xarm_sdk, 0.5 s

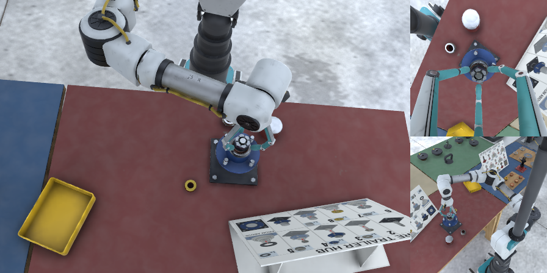R 492 141 156, 0 0 -100, 97 23 0, 51, tips 0 -32 199, 28 16 199, -27 16 199. Base. Camera 942 42 1116, -42 0 -91, -19 98 9
arm.set_servo_cartesian([492.4, 140.6, 156.4, -179.8, 0.2, 103.4])
arm.set_gripper_position(246)
arm.move_thumb(0.0, -31.6, 199.4)
arm.move_index(27.7, 15.9, 199.5)
arm.move_middle(-27.2, 15.8, 199.1)
base.move(0.0, 0.0, 0.0)

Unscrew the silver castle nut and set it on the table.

arm.set_servo_cartesian([492.6, 141.3, 156.8, -180.1, 0.3, 32.0])
arm.set_gripper_position(245)
arm.move_thumb(0.0, -32.1, 199.3)
arm.move_index(27.8, 16.0, 199.4)
arm.move_middle(-26.9, 15.5, 198.9)
base.move(0.0, -0.1, 0.0)
